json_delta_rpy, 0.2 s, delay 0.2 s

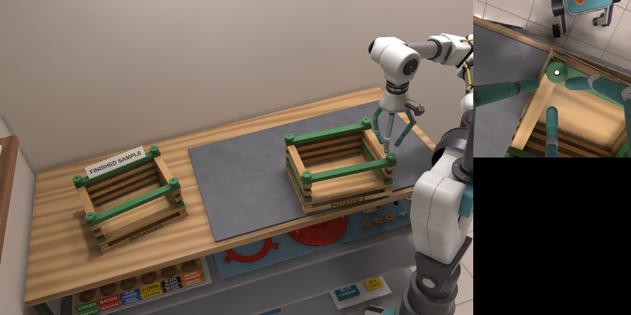R 287 -231 202, 0 0 -100, 67 74 0, 37, tips 0 -25 199, 22 12 199, -21 12 199. Base. Camera -151 800 1144, 55 -50 -66, -74 -67 -11

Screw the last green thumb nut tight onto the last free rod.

{"arm": {"position": {"x": -2.8, "y": 1.4, "z": -10.8}}}
